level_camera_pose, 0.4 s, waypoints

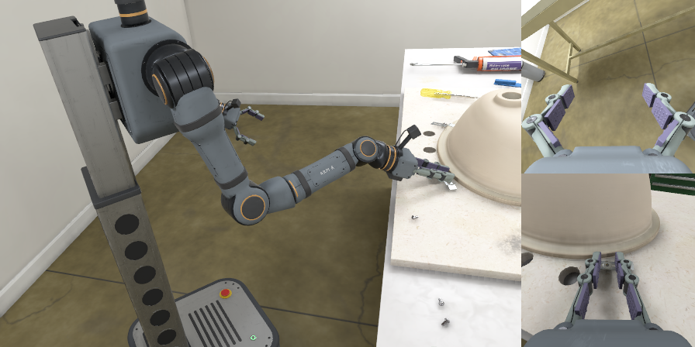R 398 647 944, 92 39 2, 2 0 -100, 23. L -85 714 1419, 82 57 -2, -30 39 -87, 106. Camera 694, -6 53 84, 99 11 0
R600662486592539502502500400023 L479679605582557498470539413106

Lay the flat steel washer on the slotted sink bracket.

R592648483583556501502500400074 L479678605582557498470540413106
